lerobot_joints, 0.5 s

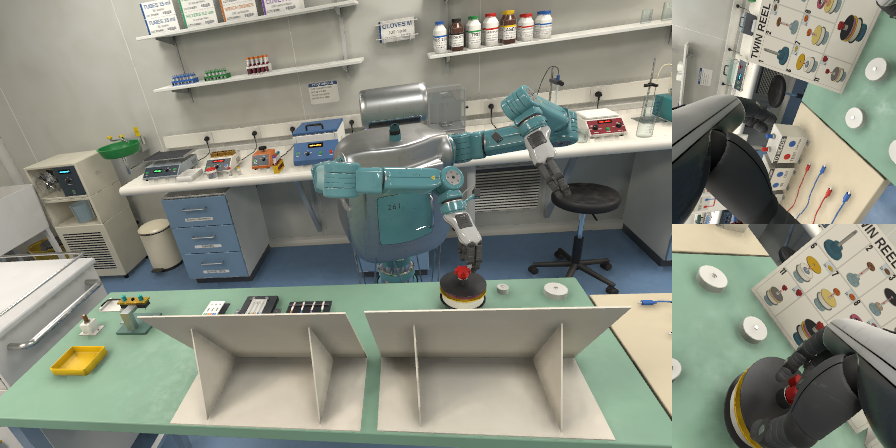R joints 120 8 -103 101 69 -83 102, 518 21 121, 0 -1 -100, 100 -10 0, 31, tips 15 11 124, 17 71 125, 6 44 74. L joints 115 48 -68 111 69 -97 19, 542 241 301, 23 41 -88, -88 48 0, 96, tips 16 26 115, 22 -120 115, 4 -120 117. Torso joints 224. Base. Camera 1304 -448 715, -88 16 -44, 24 96 -14
{"right_j1.pos": 119.6, "right_j2.pos": 8.1, "right_j3.pos": -103.2, "right_j4.pos": 101.4, "right_j5.pos": 68.8, "right_j6.pos": -82.5, "right_j7.pos": 101.8, "right_grip.pos": 32, "right_thumb_x.pos": 14.7, "right_thumb_y.pos": 11.5, "right_thumb_z.pos": 124.2, "right_index_x.pos": 17.2, "right_index_y.pos": 70.6, "right_index_z.pos": 124.9, "right_middle_x.pos": 6.4, "right_middle_y.pos": 43.8, "right_middle_z.pos": 74.4, "left_j1.pos": 115.5, "left_j2.pos": 47.6, "left_j3.pos": -68.0, "left_j4.pos": 111.3, "left_j5.pos": 69.0, "left_j6.pos": -97.4, "left_j7.pos": 19.2, "left_grip.pos": 100, "left_thumb_x.pos": 15.5, "left_thumb_y.pos": 26.4, "left_thumb_z.pos": 115.2, "left_index_x.pos": 21.6, "left_index_y.pos": -119.8, "left_index_z.pos": 115.5, "left_middle_x.pos": 4.2, "left_middle_y.pos": -120.3, "left_middle_z.pos": 116.8, "t1.pos": 224.4, "forward.pos": 0.0, "left.pos": 0.0, "turn_left.pos": 0.0}

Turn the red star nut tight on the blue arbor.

{"right_j1.pos": 118.9, "right_j2.pos": 12.8, "right_j3.pos": -103.7, "right_j4.pos": 100.9, "right_j5.pos": 67.5, "right_j6.pos": -79.9, "right_j7.pos": 96.9, "right_grip.pos": 38, "right_thumb_x.pos": 14.7, "right_thumb_y.pos": 10.7, "right_thumb_z.pos": 124.1, "right_index_x.pos": 15.2, "right_index_y.pos": 81.6, "right_index_z.pos": 124.9, "right_middle_x.pos": 6.4, "right_middle_y.pos": 43.9, "right_middle_z.pos": 73.6, "left_j1.pos": 115.5, "left_j2.pos": 47.5, "left_j3.pos": -68.0, "left_j4.pos": 111.3, "left_j5.pos": 68.9, "left_j6.pos": -97.4, "left_j7.pos": 19.2, "left_grip.pos": 100, "left_thumb_x.pos": 15.6, "left_thumb_y.pos": 26.4, "left_thumb_z.pos": 115.2, "left_index_x.pos": 21.5, "left_index_y.pos": -119.9, "left_index_z.pos": 115.4, "left_middle_x.pos": 4.2, "left_middle_y.pos": -119.8, "left_middle_z.pos": 116.7, "t1.pos": 224.6, "forward.pos": -0.1, "left.pos": -0.6, "turn_left.pos": -0.1}
